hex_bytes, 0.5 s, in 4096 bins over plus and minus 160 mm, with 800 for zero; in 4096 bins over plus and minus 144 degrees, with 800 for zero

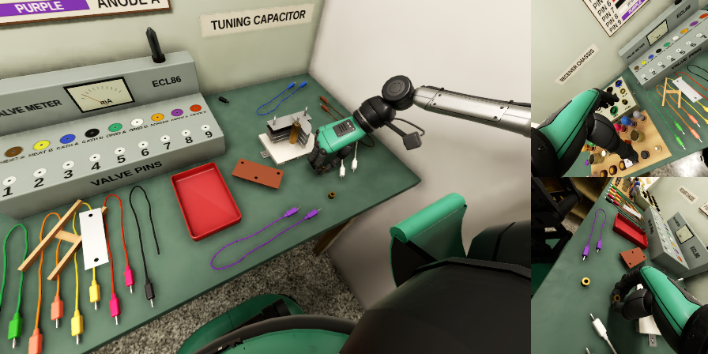R 181 435 345, 0 100 0, -98 0 -20, 7, tips 15 36 125, 24 58 125, 7 57 125, -10 42 58, -22 41 53. L -454 189 -25, 0 100 0, 46 0 -89, 96, tips 15 12 123, 21 -106 124, 4 -106 125, -13 -107 122, -28 -104 102. Base. Head -28 47. Camera 1260, 6 81 58, 100 -7 0

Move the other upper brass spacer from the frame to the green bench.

7FE8018507FE7FE7FDFFF8097EF8087FA80C80A8008008008017F8810800800800800800800800800800000800800800800800800800800800800800800800800800800800800800800
